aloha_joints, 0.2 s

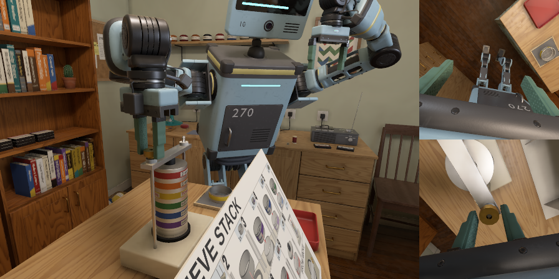R joints 129 52 -101 65 -82 97 65, 572 -464 275, -1 0 -100, 80 60 0, 37. L joints 138 32 -66 109 126 -115 90, 339 136 456, 0 0 -100, 0 -100 0, 110. Torso joints 444. Base. Camera 1064 -498 421, -92 29 -25, 30 95 2
[2.400, 0.562, -1.152, 1.904, 2.196, -2.011, 1.569, 1.00, 2.257, 0.915, -1.756, 1.131, -1.426, 1.700, 1.136, 0.33, 0.444, 0.000, 0.000, 0.000]

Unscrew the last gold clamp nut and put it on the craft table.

[2.401, 0.562, -1.151, 1.904, 2.197, -2.011, 1.569, 1.00, 2.276, 0.916, -1.787, 1.133, -1.408, 1.688, 1.606, 0.33, 0.444, 0.000, 0.000, 0.000]
